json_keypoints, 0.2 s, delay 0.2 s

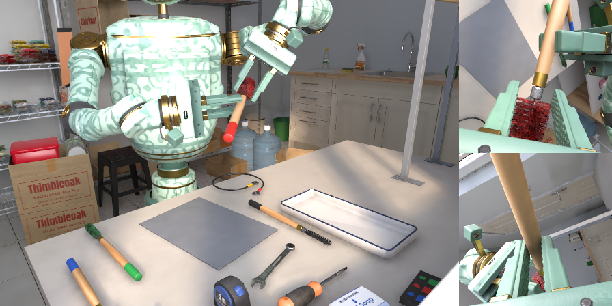R 606 103 340, 9 99 6, -21 8 -97, 15. L 555 140 359, 0 -54 -84, -18 -83 53, 36. Base. Camera 1294 -78 462, -93 22 -31, 24 97 -2
{"right": {"points": [595.0, -16.6, 332.2, 609.4, 101.3, 356.9, 602.1, 104.1, 322.9]}, "left": {"points": [554.5, 204.8, 459.7, 549.9, 116.5, 373.8, 559.8, 162.9, 343.9]}, "base": [0.0, 0.0, 0.000]}

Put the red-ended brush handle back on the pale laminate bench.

{"right": {"points": [594.4, -15.4, 333.2, 607.0, 103.2, 349.8, 603.0, 104.7, 330.3]}, "left": {"points": [536.0, 138.5, 479.2, 545.3, 108.9, 360.2, 563.8, 159.3, 361.2]}}
